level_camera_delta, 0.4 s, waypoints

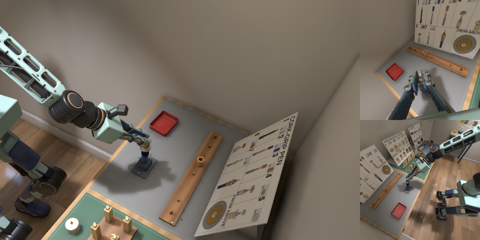R -32 791 626, 68 69 25, 33 1 -94, 12. Base. Camera 963, 8 74 67, 99 -11 0

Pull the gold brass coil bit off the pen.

R500484498500500499495 B500500500
